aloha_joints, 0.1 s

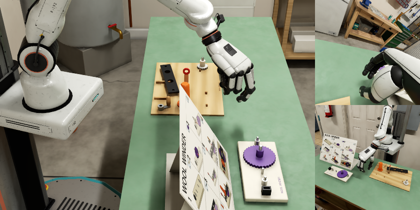R joints -25 21 106 -59 39 70, 667 194 117, 2 0 -100, 95 -32 2, 34, tips 21 39 176, 34 94 178, 9 94 178, -14 57 94, -30 56 84. Torso joints 542. Base. Camera 880 -1082 981, -29 76 -58, 94 34 -2
[-0.429, 0.363, 1.845, -1.025, 0.679, 1.223, 0.25, 0.021, 0.039, 0.176, 0.034, 0.094, 0.178, 0.009, 0.094, 0.178, -0.014, 0.057, 0.094, -0.030, 0.056, 0.084, 0.542, 0.000, 0.000, 0.000]

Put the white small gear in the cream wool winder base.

[-0.519, 0.353, 1.870, -1.043, 0.705, 1.265, 0.25, 0.021, 0.039, 0.176, 0.034, 0.094, 0.178, 0.009, 0.094, 0.178, -0.014, 0.057, 0.093, -0.030, 0.056, 0.085, 0.542, 0.000, 0.000, 0.000]
